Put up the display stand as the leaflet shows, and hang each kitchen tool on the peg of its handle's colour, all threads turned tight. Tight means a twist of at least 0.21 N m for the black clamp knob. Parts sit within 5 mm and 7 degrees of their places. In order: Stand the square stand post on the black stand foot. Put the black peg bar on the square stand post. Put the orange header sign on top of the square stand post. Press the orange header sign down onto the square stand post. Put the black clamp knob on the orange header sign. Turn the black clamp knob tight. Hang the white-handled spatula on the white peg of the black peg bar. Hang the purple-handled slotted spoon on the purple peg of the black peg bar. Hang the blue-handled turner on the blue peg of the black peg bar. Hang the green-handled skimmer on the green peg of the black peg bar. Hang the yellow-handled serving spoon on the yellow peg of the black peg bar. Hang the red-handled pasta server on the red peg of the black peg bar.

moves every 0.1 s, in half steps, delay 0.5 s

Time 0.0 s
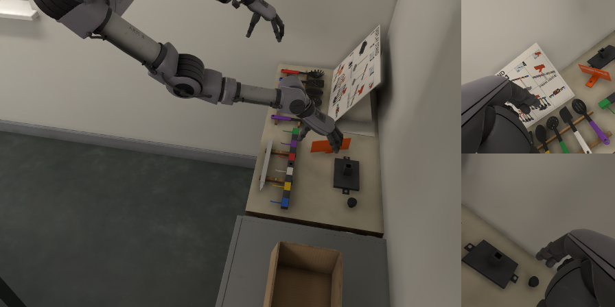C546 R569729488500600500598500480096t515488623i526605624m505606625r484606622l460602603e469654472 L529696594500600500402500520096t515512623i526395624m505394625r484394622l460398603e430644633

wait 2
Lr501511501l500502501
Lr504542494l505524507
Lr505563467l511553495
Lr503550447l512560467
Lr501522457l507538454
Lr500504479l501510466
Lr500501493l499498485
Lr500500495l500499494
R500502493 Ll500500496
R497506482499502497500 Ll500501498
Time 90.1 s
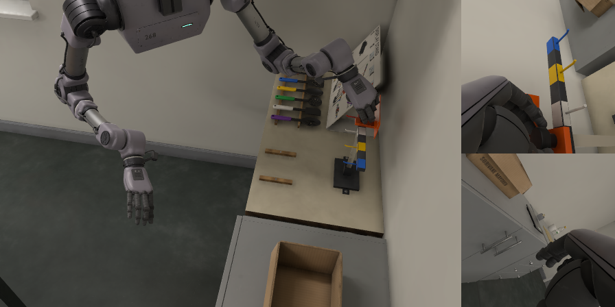C546 R429755438483585451552465422096t515488623i526605624m505606625r484606622l460602603e362710534 L603712499546589506487500599024t515472624i522434626m505433625r489460563l473462557e545703584

L508500505498604503500t501487497i499508498m500504499l500499498
L504500500499592502500t501490497i499507498m500503499r500499498l500499498
L499498497499554502500r500499498l500499498
Lt501490498
L499500502t501488497m500505498r500499499l500499499
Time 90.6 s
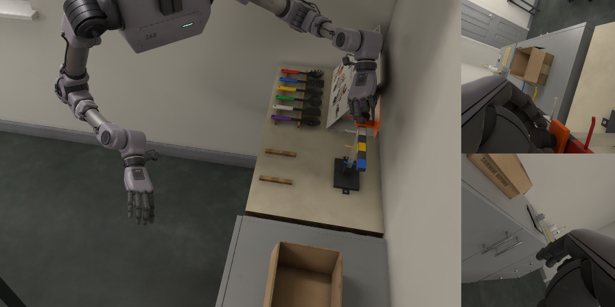C546 R429755438483585451552465422096t515488623i526605624m505606625r484606622l460602603e362710534 L604712500532589468573499569024t515473624i522434626m505433625r489460559l473462554e564680597

Lt501484496i499510498m500507498r500499499
Ll500499499
Lm500506498
L500500500500502500500t501487496i499509497m500505498
Lt500489497i499507497m500504498
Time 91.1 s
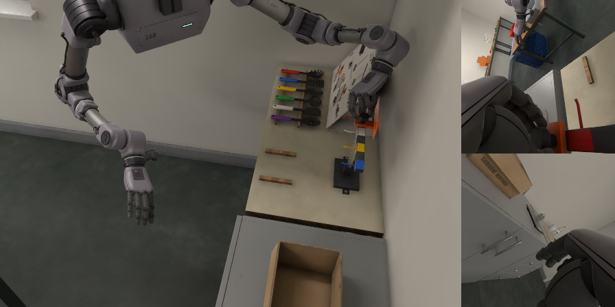C546 R429755438483585451552465422096t515488623i526605624m505606625r484606622l460602603e362710534 L604712500515589457595500533025t515473624i522434626m505432625r488458556l472461552e566682582

Lt500491498i500506498m500503499
L500500500t501489498i499507499
Lt501483496i499510498m500507498
hold
Lt500493499i500504499m500503499
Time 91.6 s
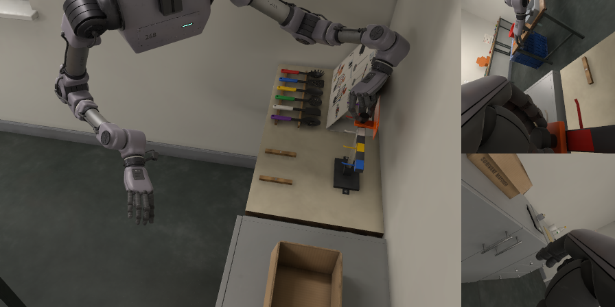C546 R429755438483585451552465422096t515488623i526605624m505606625r484606622l460602603e362710534 L603712500515589457595500532025t515473624i522434626m505433625r488457556l472460551e566682581

L500500500500498500500t500501500i500500499m500499500
L500502500500462500500t500501500i500499500
L497504498501418498500t500501500i500499500m500499500
L491502499500398500500t500501500i500499500m500499500
L492500495497398501500t500503500i500498500m500498500
L492498490496404500500t500505500i501494500m500496500r500501502l500501502
L493496488497400498500i500495500r500501505l500501504
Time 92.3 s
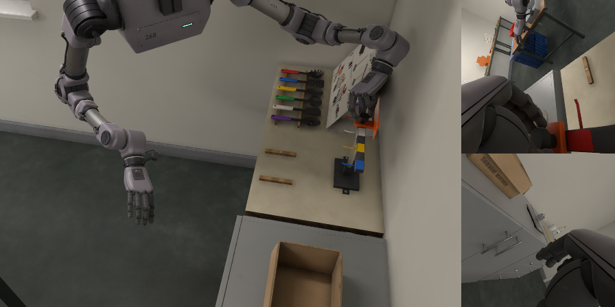C546 R429755437483585451552465422096t515488623i526605624m505606625r484606622l460602603e362710534 L604712499520589459591500542028t515474625i522433626m505431625r488457556l472460551e565682586

L496498491497396498500t500495500i500505500m500505500r500502510l501502509
L501498491499392497500m500506500
L500498493501412498500m500506500r500501505
L496498495501452498500t501496499i500503499m500502499l500500501
L499498502501504498500t502487497i500507498m500505498r500500498l500500498
